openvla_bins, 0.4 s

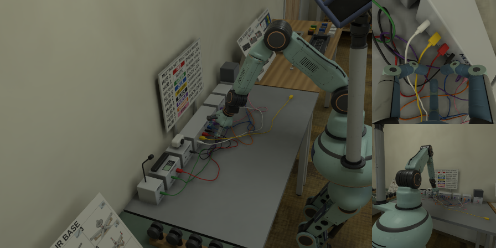R 151 36 1922, -32 61 73, 16 -72 67, 27, tips 0 -21 133, 19 11 133, -18 10 133. Base. Camera 1977, -9 -83 -55

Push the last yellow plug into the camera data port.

192 94 160 130 171 145 46 128 128 128 128 128 128 128 128 128 128 128 128
